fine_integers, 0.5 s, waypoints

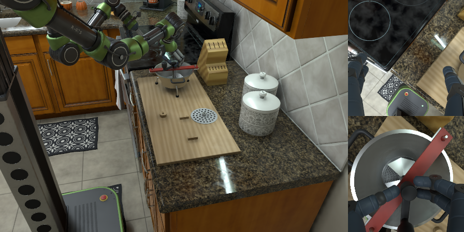R 606 187 1047, 28 4 -96, 61 -78 14, 21, tips 0 -18 126, 12 20 131, -12 22 132. L 477 419 1100, 36 22 -91, 52 -85 0, 126, tips 0 75 145, 12 -74 147, -12 -74 147. Base. Camera 263 -1040 1659, 22 78 -58, 96 -27 0
60600,18655,104659,28843,10133,4273,2126,0,-1765,12591,1151,1975,13059,-1151,2168,13155,47665,41898,109967,-28452,-8017,-6279,12610,0,7519,14543,1151,-7408,14653,-1152,-7409,14653,0,0,0

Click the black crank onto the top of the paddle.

60521,18597,104557,28844,10132,4265,2774,0,-2271,12941,1151,2105,13026,-1152,2256,13068,47635,41881,109980,-28548,-7808,-6210,12610,0,7520,14542,1151,-7410,14652,-1151,-7410,14652,-2,-12,0
